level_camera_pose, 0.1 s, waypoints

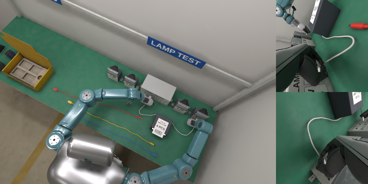R 495 1256 249, 58 79 19, -78 48 40, 0, tips 17 36 106, 19 54 108, 7 44 65. L 160 1258 411, 19 90 39, -90 0 44, 0, tips 18 -37 106, 19 -54 108, 7 -44 67. Base. Camera 1289, 6 93 35, 100 -6 0
R624814312558579519422548540000t500500500i500500500m500500500 L540814353519590539410500544000t500500500i500500500m500500500 B500500500

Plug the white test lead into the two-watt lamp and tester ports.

R624814312558579519422548540008t501494500i499510500m500499505 L540814352520590539411500545011t500509501i498488500m500501502
